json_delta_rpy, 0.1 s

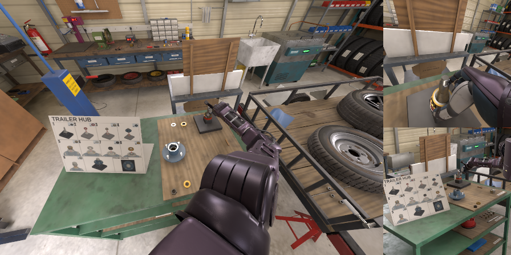R 345 -663 972, 54 -1 -84, -1 -100 0, 40, tips 13 3 104, 12 75 105, 5 36 61, -8 34 54, -18 33 48. Base. Head -57 47. Camera 94 -71 1513, 37 -57 -73, -84 -55 0

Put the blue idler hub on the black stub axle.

{"arm": {"position": {"x": -8.1, "y": -0.1, "z": 12.8}}}
